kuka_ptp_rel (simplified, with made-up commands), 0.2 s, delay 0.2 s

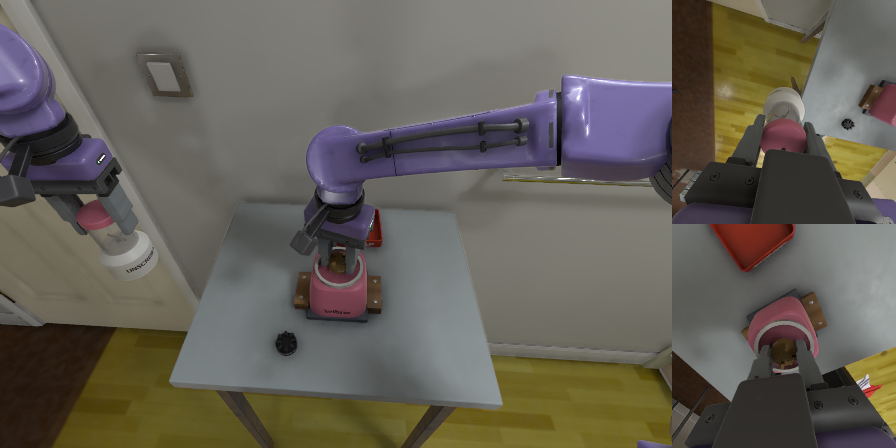R joints 131 16 52 98 -29 -78 109, 472 -45 112, 0 0 -100, -45 -90 0, 34. L joints 156 44 32 100 -18 -100 56, 482 286 226, 0 0 -100, -9 -100 0, 52. Torso joints 677. Base. Camera 130 -7 565, 68 -6 -73, -9 -100 0

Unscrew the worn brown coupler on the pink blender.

R: PTP_REL {A1 -4.11, A2 2.05, A3 4.68, A4 0.02, A5 -2.77, A6 -4.16, A7 -18.77}
R: GRIP(22.0)
L: GRIP(42.0)
